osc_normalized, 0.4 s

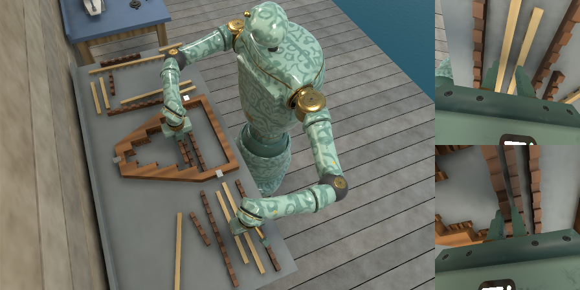R 535 8 70, 0 -3 -100, -98 18 0, 15. L 509 457 62, 1 0 -100, 98 -19 1, 32. Base. Camera 737 624 1080, -28 -43 -86, -85 52 1

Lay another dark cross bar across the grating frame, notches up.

[0.000, 0.000, 0.000, 0.000, 0.000, 0.000, 1.00, 0.000, 0.002, -0.002, 0.000, 0.000, 0.000, 0.43, 0.244, -0.129, -0.002]
